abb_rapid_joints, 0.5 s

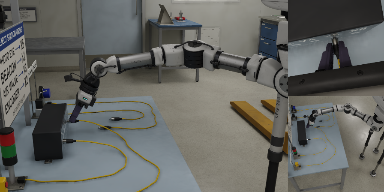R joints 65 99 -108 52 -71 52 0, 862 -463 63, 47 -12 -88, -26 -97 -1, 13. Torso joints 578. Base. Camera 1118 792 549, -39 -87 -30, -91 41 0
MoveAbsJ [64.9,98.7,-108.2,52.3,-71.2,52.4,-0.5], vmax, fine, tool0;
g_MoveTo 13.0;
Set_torso [577.7];
Set_base [0.0,0.0,0.0];

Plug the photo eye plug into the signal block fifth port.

MoveAbsJ [64.2,98.3,-108.2,51.2,-71.5,51.5,-0.7], vmax, fine, tool0;
g_MoveTo 0.0;
Set_base [0.1,-0.1,0.0];
